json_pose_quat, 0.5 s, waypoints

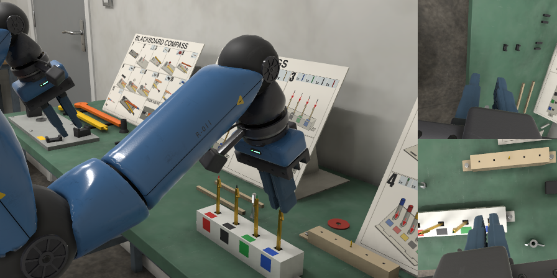R 591 -132 120, 37 6 -93, 16 -99 0, 8. L 408 302 158, 43 7 -90, 90 -2 43, 22. Base. Camera 153 -605 416, 52 80 -30, 84 -54 0
{"right": {"position": [0.591, -0.132, 0.120], "rotation": [0.017, -0.978, -0.080, -0.190], "gripper": 0.008}, "left": {"position": [0.408, 0.302, 0.158], "rotation": [0.130, 0.690, 0.688, 0.184], "gripper": 0.022}, "base": [0.000, 0.000, 0.000]}

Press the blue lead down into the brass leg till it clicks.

{"right": {"position": [0.591, -0.132, 0.125], "gripper": 0.009}, "left": {"position": [0.409, 0.301, 0.158]}}
